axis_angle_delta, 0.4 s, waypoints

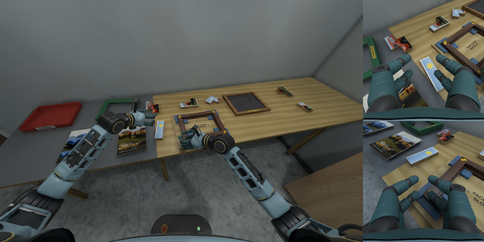R 489 -11 61, 48 71 -52, 83 -55 2, 17, tips 19 -17 131, 19 17 131, -19 16 131, -19 -17 131. L 576 174 133, 72 -36 -59, -45 -89 0, 47, tips 19 31 131, 19 -31 131, -19 -31 131, -19 31 132. Base. Head 0 48. Camera 128 1 593, 67 0 -74, 0 -100 0

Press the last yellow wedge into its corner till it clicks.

right position: 0.0 0.1 -1.6; rotation: -0.08 0.99 0.06 1.4; thumb: 0.0 0.0 0.0; index: 0.0 0.0 0.0; middle: 0.0 0.1 0.1; ring: 0.0 0.0 0.0
left position: 0.1 0.0 -0.1; rotation: 0.07 1.00 0.01 0.1; gripper: 4.6; index: 0.0 0.0 0.0; middle: 0.0 0.0 0.0; ring: 0.0 0.0 0.0
head: 0.2 0.0
